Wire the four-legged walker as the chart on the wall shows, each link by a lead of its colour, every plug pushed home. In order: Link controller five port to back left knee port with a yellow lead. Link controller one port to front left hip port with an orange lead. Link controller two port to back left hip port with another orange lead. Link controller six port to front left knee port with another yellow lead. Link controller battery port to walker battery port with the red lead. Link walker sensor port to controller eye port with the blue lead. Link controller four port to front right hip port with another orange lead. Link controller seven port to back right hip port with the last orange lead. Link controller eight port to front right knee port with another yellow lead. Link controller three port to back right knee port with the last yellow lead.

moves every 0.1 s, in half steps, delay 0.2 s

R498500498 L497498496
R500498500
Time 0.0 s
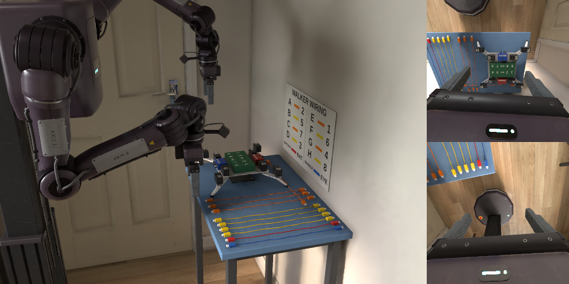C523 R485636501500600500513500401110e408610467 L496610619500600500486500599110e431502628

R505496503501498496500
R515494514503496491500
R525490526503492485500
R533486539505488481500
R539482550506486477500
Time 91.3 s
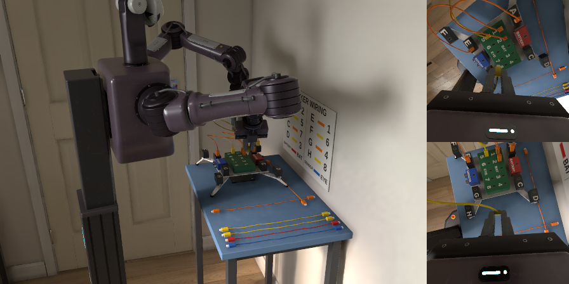C523 R530649599496588548600500509012e540569494 L518647634497599487595499468012e455559674

R479484599504492499500 L416492539481470505500
R482498593506492499500e493504589 L425504536478472504500
R482518584506494501500e490516583 L435520534478472502500
R486540568506494501500e492530568 L453540531478472502500
R490558548504494499500 L469558530478474500500
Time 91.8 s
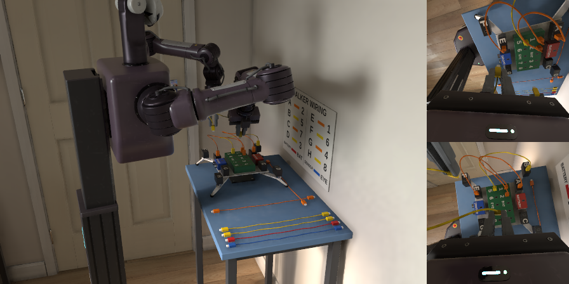C523 R525648627491586550599500516012e540571519 L497648645500594466600499496012e425571684

R495568531504494499500 L482570525480476500500
R496574521504494501500 L490574524481476497500
R495564517504496501500 L493564519485480497500
R494548511502496500500 L492546514489486498500e492522499
R497528505 L495526507493492497500e496516501
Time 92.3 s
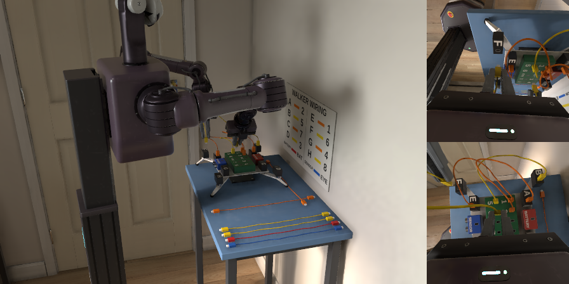C523 R523666637488584553598501522012e538583529 L492666653510585449598500519012e413582684

L496510503498496498500
R499500496502500500500
hold
hold
hold
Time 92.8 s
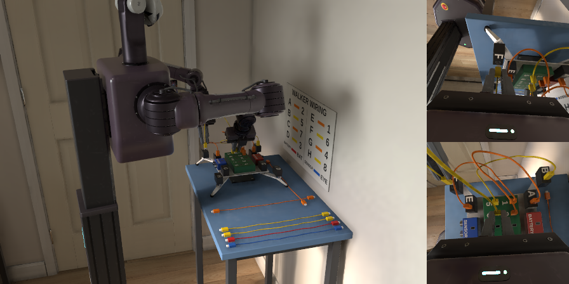C523 R523670638487584553597500523012e538585531 L491670654513584447597500522012e412584683

L499498496
R499496496 L501498494
R499496496
hold
hold
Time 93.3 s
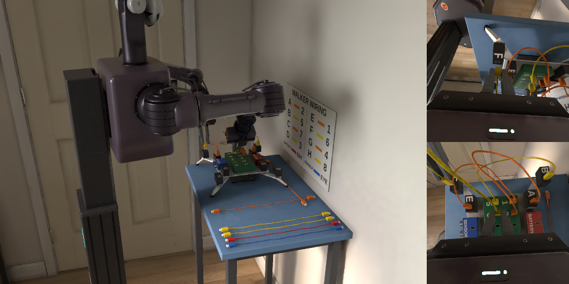C523 R523670638487584553597500523012e538585531 L492670654512584447597500522012e412584684

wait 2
R497502496 L498500498
R495506497 L497504496
R495508497 L497508496
R495510497 L497510496
R495512497 L498512498
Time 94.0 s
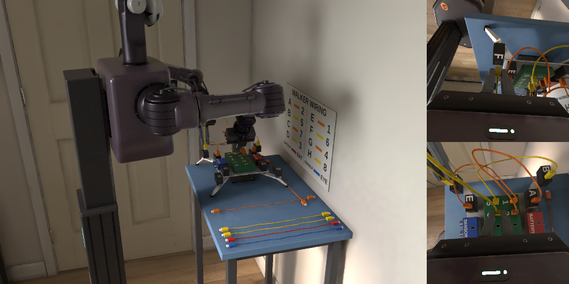C523 R522671638487584553597500523012e538586531 L491671654512584447597500522012e412584684

R498514498e496500511 L498512498
R498514498e496500513 L498512498
R498516498e497514509 L498514498
R500516498 L500516498
R500516498498500500500 L500514498
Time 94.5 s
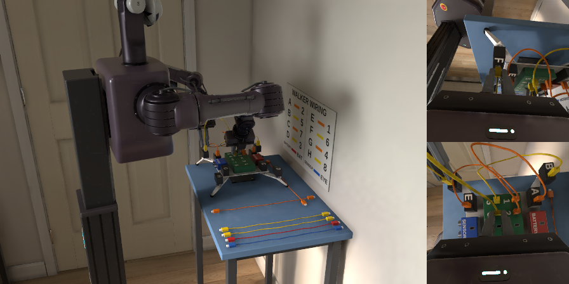C523 R522674638488584554597500523012e538587532 L491673654513584447597499522012e413584684

hold
hold
R500514498
R500516498
R500518498
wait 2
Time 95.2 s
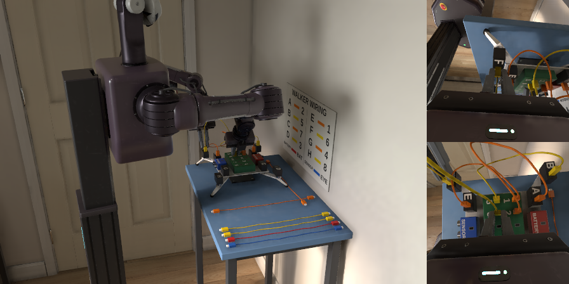C523 R522674638488583554597500523012e538588531 L491674654513583446597499522012e414584684

R500508498 L500502498
R498498498 L500496498
R497496496
L498494498
hold
hold
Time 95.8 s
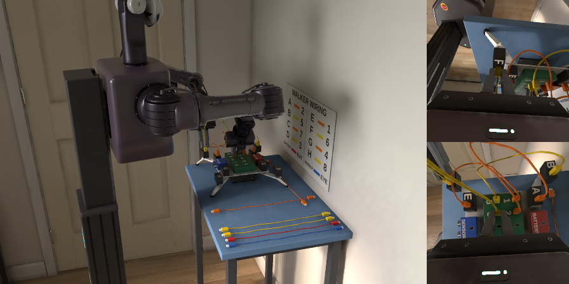C523 R522674638488584553597500523012e538587532 L491674654512583446598500522012e413585684

hold
hold
R499496496500500500514 L498494498500500500514
R499496496500500500507 L498494498500500500507
hold
hold
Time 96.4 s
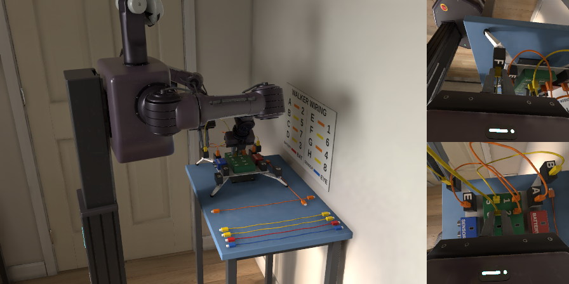C523 R522674638488584553597500523012e538587532 L491674654512584447597500522019e413585684

R499498496
hold
hold
L500500498
R499494494 L498494500
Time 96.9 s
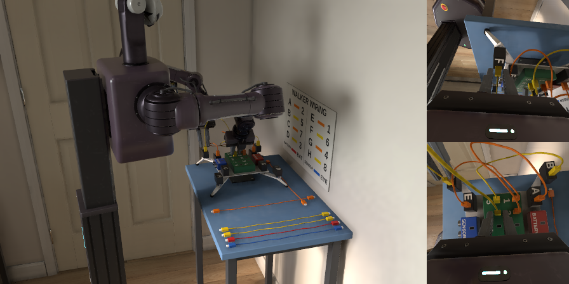C523 R522674638488584553597500523019e538587532 L491673654512584447597500522019e413584684

R500484488 L497484507
R504466477 L495468515
R508446464 L491448528
R510428454e512454453 L494432534504502499500
R509418448496500501500e506442456 L505420528513508502500
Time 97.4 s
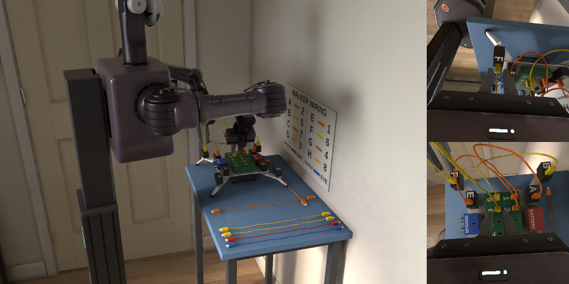C523 R523667634488584553597500523019e540583526 L490667658513584447597500522019e410584683

R509418446492500499500 L515416518517512505500
R509428448489504498500 L522422508521514504500
R509438448487506496500 L525430502521516504500e547448504
R503458438483512497500 L526430499523518504500e556422496
R498482429481522497500 L531424501527520503500e557408488
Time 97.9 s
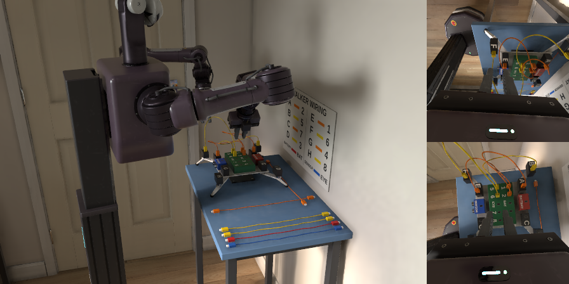C523 R526647619491588547598500520019e540568514 L494646663505591460599499512019e417577684

R495502426479528498500 L535434492527522501500e559408479
R493512428480530500500 L541450481524524500500e563422475
R494518430480530502500 L547470469520526498500e568442474
R494518430480530502500 L554488460518528499500
R492518430480528502500 L555498456518530497500
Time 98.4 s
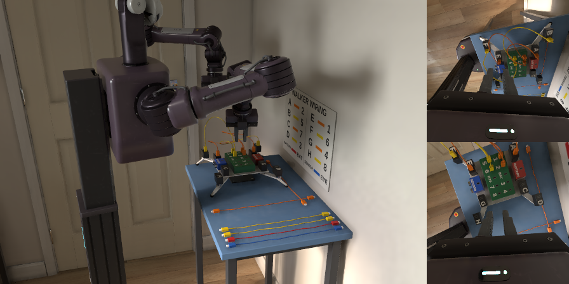C523 R525647600501595531600501494019e539563508 L505631660499598482599499490019e432555678

R492516430480528502500e499492494 L554502452515530495500
R494516430480530503500e499494492 L554502450515530495500
R494516430481530505500e500500490 L554502452515530493500
R492518430481530507500e500494486 L554502452515530493500
R492518430483530507500e495484485 L554502452515530491500
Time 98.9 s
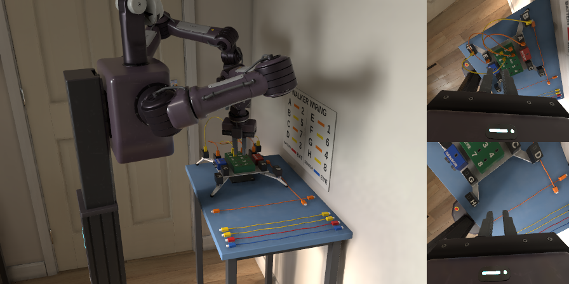C523 R523652581504599511594500466019e539562505 L521631647499600498592500461019e451547669

R494518430483530509500e497492480 L554502452515530491500
R492516430483528509500e498498478 L552502452515528491500
R494516432484528511500e495492481 L554502452512530490500
R493518436484528513500e497498480 L554502452512530488500
R492522443482528513500 L555504454512530488500
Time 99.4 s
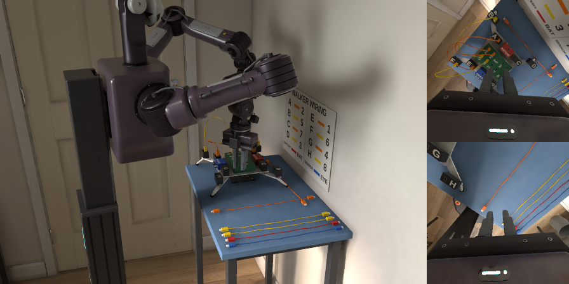C523 R521657562496600495581500441019e538559499 L537632634508599511577500436019e466543658

R491524451480526516500 L553504456510530488500
R491526461481524518500 L544502462508524488500
R489528470483522519503 L534500472506518491500
R488530476481522522500 L518500485503512493500
R489530482482520524500
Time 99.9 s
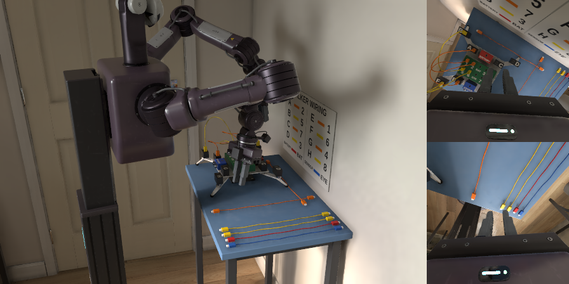C523 R519664550477595481564500423019e539565496 L550633623522596516559500419019e474543649

R488532488482518524500 L498498500
R487534494484518525500
R487536496484518527500e508536535
R487536496484516527500
R487534496486516527500
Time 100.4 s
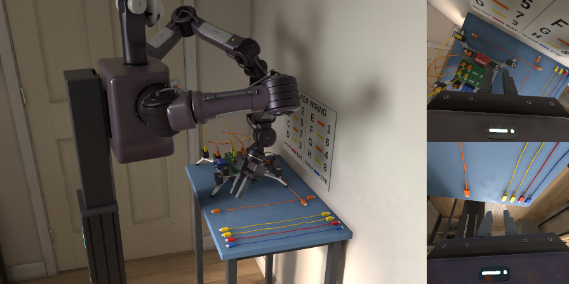C523 R516674547450582473548500412022e542575503 L551633622523596516557499418019e475543648

R487534496486516527503
R487536496488516526500e499544543
R485536497489516528500e495538554
R487530496490514524500e493534550
R491522497493510517500
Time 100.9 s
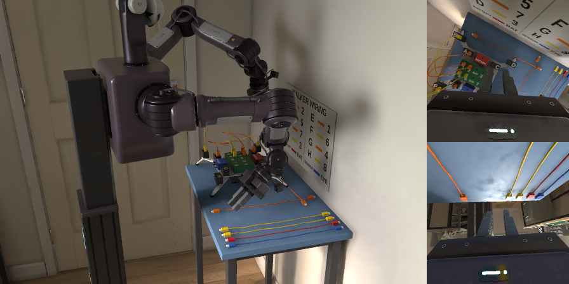C523 R513684546426562473534500406025e542587514 L551633622523596516558499418019e475543648

R496510499498506511500
R496502499
hold
hold
hold
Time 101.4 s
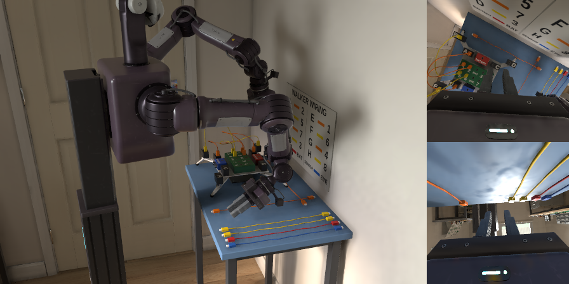C523 R512687546419554476529500404025e541591519 L551633622523596516558499418019e475543648

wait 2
L496500501
R498500498
hold
L498498500
hold
B500499498
B499492486
B497482469
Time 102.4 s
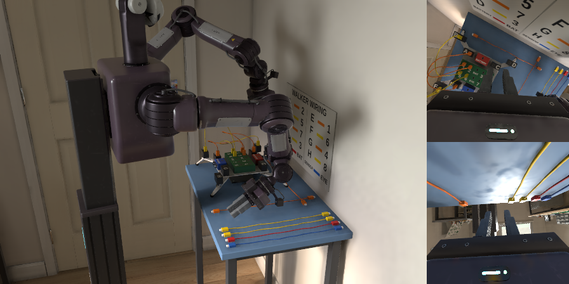C523 R512687545419554476529500404025e541591518 L551634622523596515557499418019e475543648

B496475456
B496474455
B497480465
B499491484
hold
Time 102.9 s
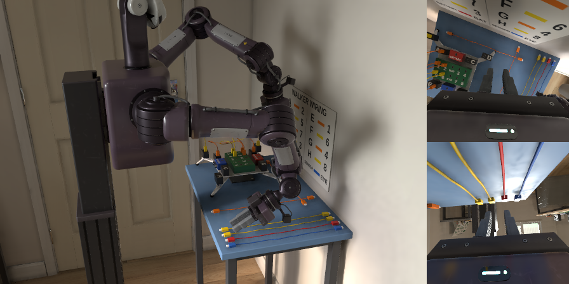C523 R514688521417554488515501401025e538591491 L563633591525596513545500411019e490543630

hold
hold
hold
hold
hold
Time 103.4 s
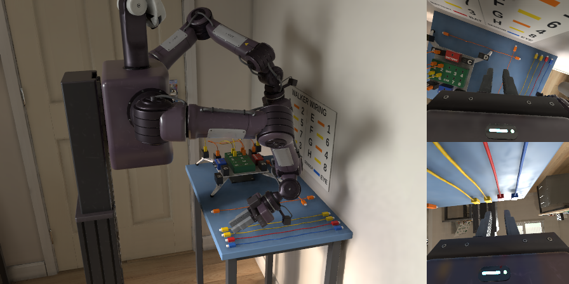C523 R513687523417554487515500401025e538591492 L562634594525596512545499411019e490543630

hold
hold
hold
R498502500500500500494
R498508498
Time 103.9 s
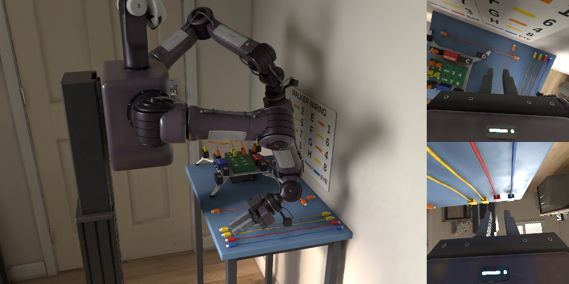C523 R513687522417554488515500401025e538591491 L563633593525596512545499411019e490543630

R496514499
R496516499
R498516498
R498516498
R496516501500502498500
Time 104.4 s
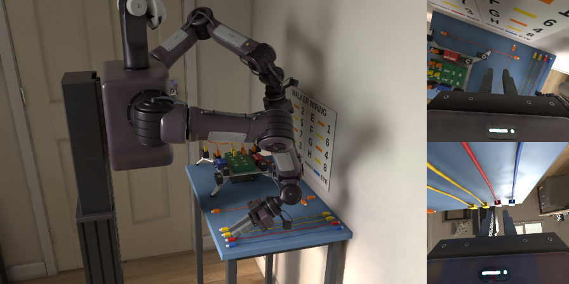C523 R513691522417554488515500401019e537594493 L563633592525596512545499411019e490543630

R498514500
R498510498
R496508499
hold
hold
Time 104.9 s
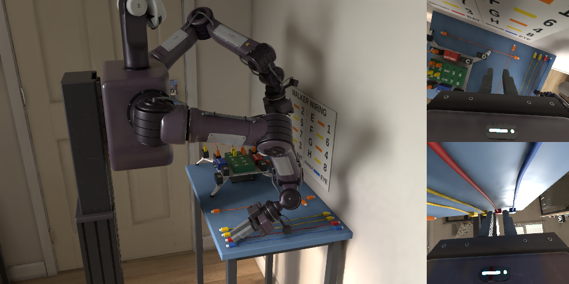C523 R513695522417555488514500401019e537597493 L563633592525596512545499411019e490543630

R498498500500500500481
hold
hold
hold
hold
hold
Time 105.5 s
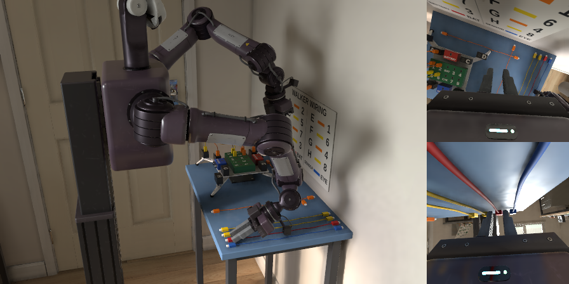C523 R513695522417554488514500401015e537597494 L563633592525596512545499411019e490543630

R498496498
R497484496
R499470496502498498500
R506462491502494489500
R512460488504488479500
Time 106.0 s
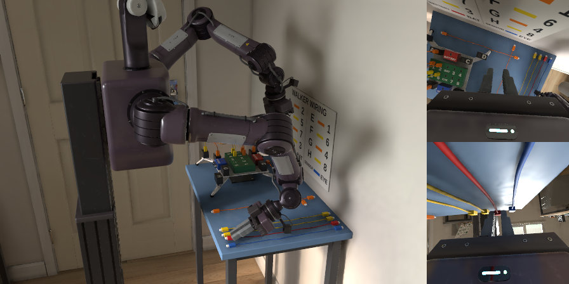C523 R513692522417555488515501401012e537594491 L563634593525596512545499411019e490543630

R518470485505484473500
R520482484507482470500
R522488486509482470500e497456474
R522490486509484470500
R522490484511484470500
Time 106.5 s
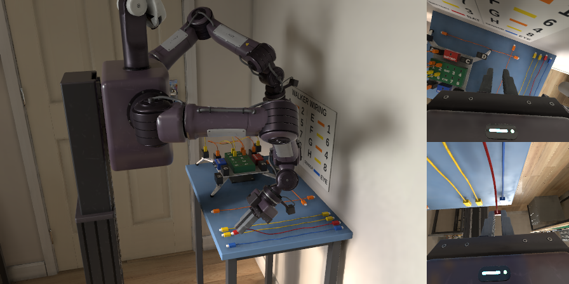C523 R519685518436575481529501404012e537581481 L563634592525596512545499411019e490543630

R522488484511482470500 L499500496
R522488484513482469500 L509510482503504493500
R522490486513482471500e488488453 L522524466506508489503
R522490484514480473500e486494454 L537538447507512484500
R523492482514480475500 L547546435510514478500
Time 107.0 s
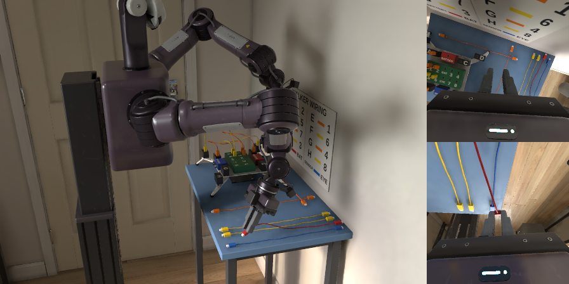C523 R525682514464592482545500411012e534573468 L565636589530595513542499409019e493544626

R524492484516478475500 L551550430510514476500
R522492484516476477500e478504443 L548550429508514474500
R522494484517476479500e475512437 L548550429508516474500
R522496484517476479500e471516440 L549550430508516474500
R522496486517474481500e464526433 L551550432506516475500e535570447
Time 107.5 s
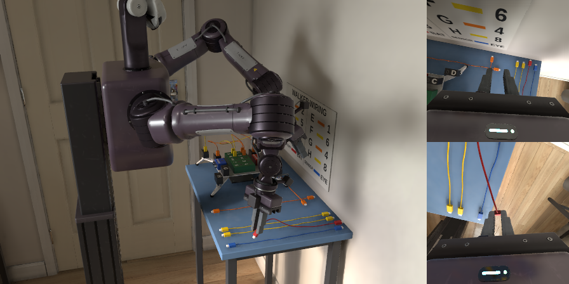C523 R532681509489599492563501423012e528572453 L579650569551585515529500404022e504553609

R522496484517472483500e455536431 L549552434506514475503e533592466
R524496484518472485500e452528433 L543558442506512475500e527602471
R522498484518472485500e447524440 L538562449504510475500e521606478
R522498486520472486500e443526441 L533564458502506477500e511608480
R520496486518474489500e444522449 L526566465502504479500e500606478
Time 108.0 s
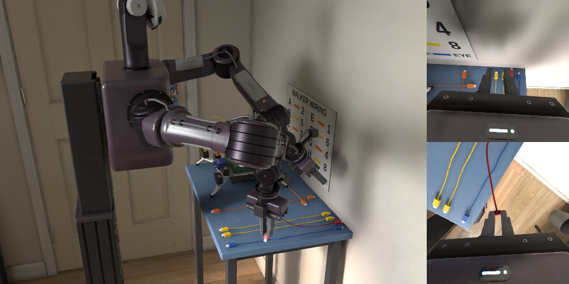C523 R539680504505599508582500442012e514579434 L593666551570570512517500402025e512577598

R516496487515478491500 L523570470504502479500e495600470
R513498492511484494500 L520570474502500479500e487600470
R506500497507492495500 L515556481501500484500e485580472
R500498500 L510538490502500489500e486554476
R498498502500500500500 L503518495
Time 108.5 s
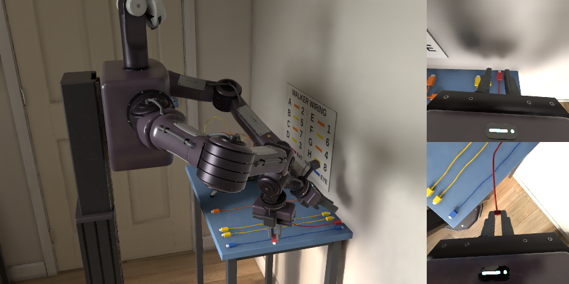C523 R544680500510597523591500458012e503583425 L599685543581557513517499401025e510602591

R498498502 L498504500
hold
L498498502500500498500
hold
L496498501
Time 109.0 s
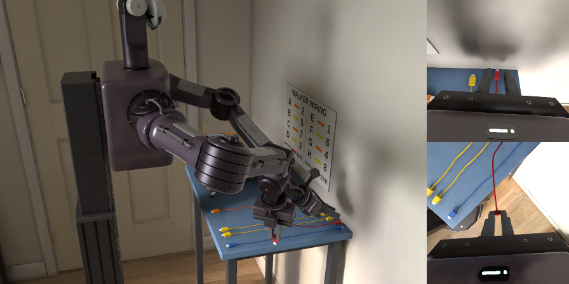C523 R544680500510597523591500458012e503583425 L600687542583554513516500401025e509605590

L496498501
hold
hold
R496498503
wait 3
L500502502500500500494
L505508503500498500500e493518493
L506516501e490530488
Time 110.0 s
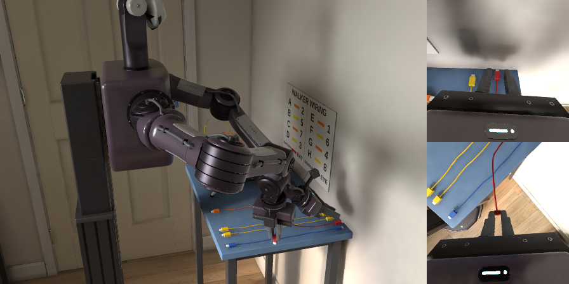C523 R543680501510597523591500458012e503583425 L601688542583554514516500401025e509606589

L507522503500498500500e487532484
L502522502500498500500e487530484
L498520502e488524488
L496514503e490518492
L496506503e493512495
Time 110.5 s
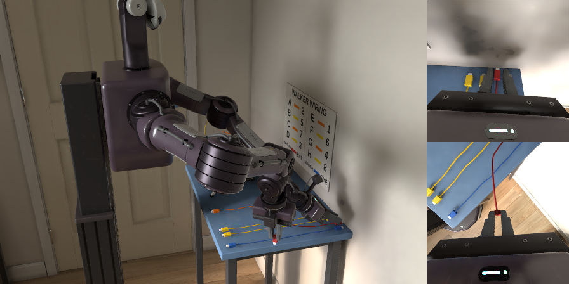C523 R543680501510597523591500458012e503584425 L602694542582555515518500402019e506613587

L496502503
hold
hold
L496498501498500500481
hold
L496498503500500500500
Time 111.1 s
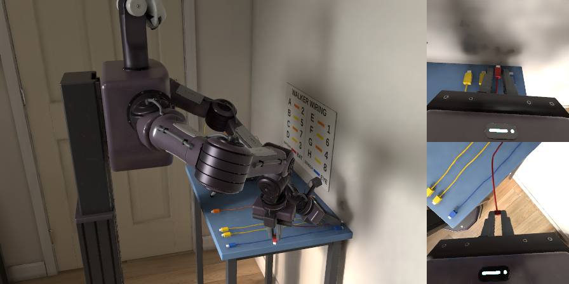C523 R543680501510597523591500458012e503583425 L602695542582555515518499402019e505615587

hold
hold
hold
L496496501
L492484499
L488468500e505496526
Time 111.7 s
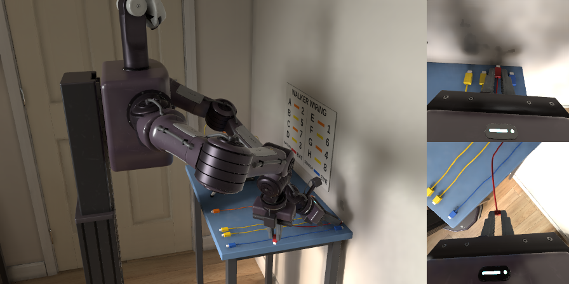C523 R543680501510597523591500458012e503583425 L602695542582555515518500402012e505614587

L481452505498498502500
L470444515497494507500
L464444535497488517500
L457450554494482525500
L454454563493478528500
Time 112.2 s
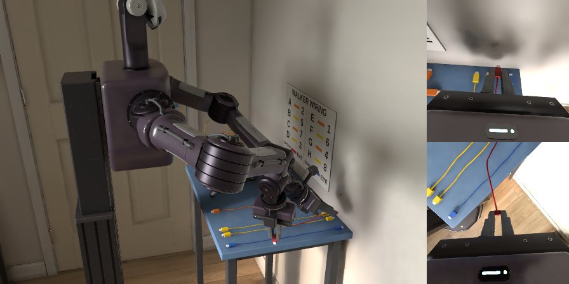C523 R543680501510597523591500458012e503583425 L596683545578560518523499403012e508611600

R499496504500498500500 L455458565491478528500
R500484520504492497500 L455460567491478528500
R502470536506486497500 L457462565490478526500
R504462544508482499500 L462468551490482522500e507484503
R504462548510482498500 L470474538491486518500e531412513
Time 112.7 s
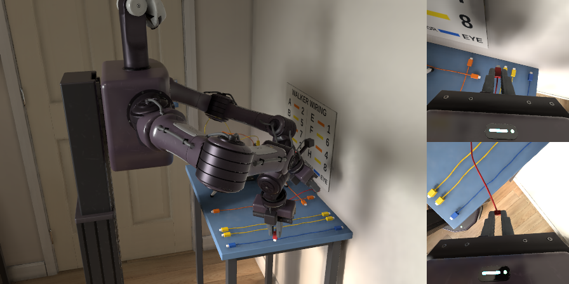C523 R544677505510596525593500463012e504583426 L585671562556579524541499409012e504617611

R502462546510482496500 L472474537493486517500e536374518
R503456554510478496500 L466470551491482520500e520384523
R504446570514472498500 L456464563488480524500e505394538
R503444587514472498500 L453460567484478525500
R501448595512476498500e547476549 L453460569482476525500e486424545
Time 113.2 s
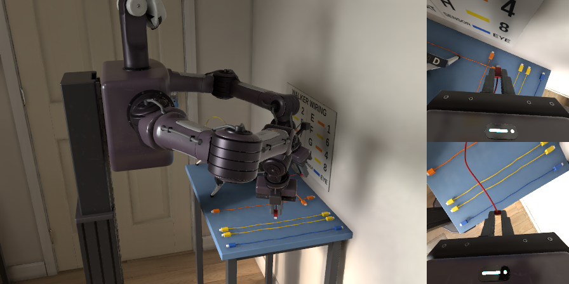C523 R546665520506593537599501484012e510579430 L576663575538590523554499416012e509590619

R495460598510482498500e551476558 L455464565482476524500e479434544
R489470599508488499500 L458466562481476522500e477452543
R486478602506490501500 L462470560481474522500e474458539
R486480604504492501500 L466474559481472520500e474460535
R486482604504494499500 L470478558482472515500e475470533
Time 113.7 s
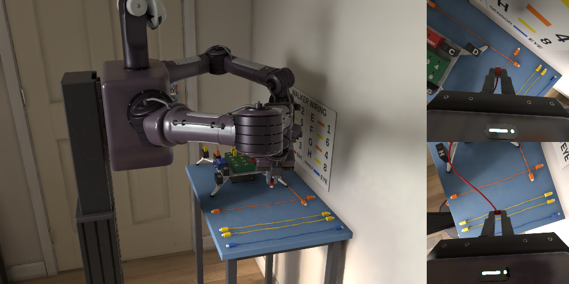C523 R545655547499589545600501500012e524573447 L565654592514598513572499431012e503573632

R484484604504494499500 L471480554482472513500e473470531
R484484604504494499500 L473484552482472511500e473472529
R484482602504494499500 L475484551482470511500e472476527
R484482602504494499500 L476486551481470509500e470480528
R486484602504494499500 L478486549481470507500e468480528
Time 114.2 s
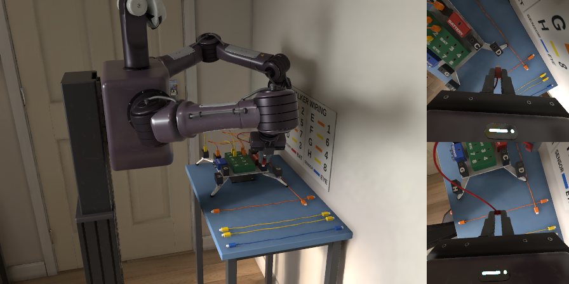C523 R542650577496588547600501507012e534571471 L558649607499600497588499453012e494565643

R486484602504494499500 L476488549481470507500e467488530
R485482600504496499500 L476488549483472507500
R485482600504496499500 L476490547481472505500
R485484600504494499500 L477496545480470503500
R484496596504492499500 L479508544480470503500
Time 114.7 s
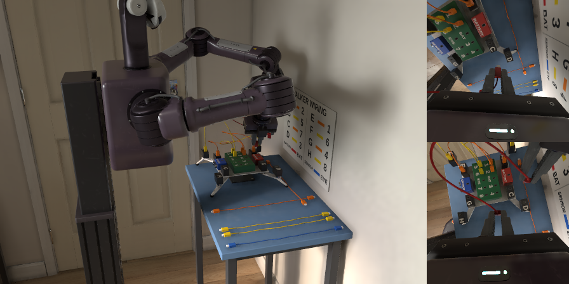C523 R538646606494587550599501512012e536571498 L553646621496597477598499480012e483563653

R485516586504494499500e477514587 L481520542480472502500
R488540569504494499500 L482538538478474500500
R491556550504494501500 L485554531477474498500
R494568534504494501500 L489564528479476498500
R494572523504494499500 L490570524481478497500
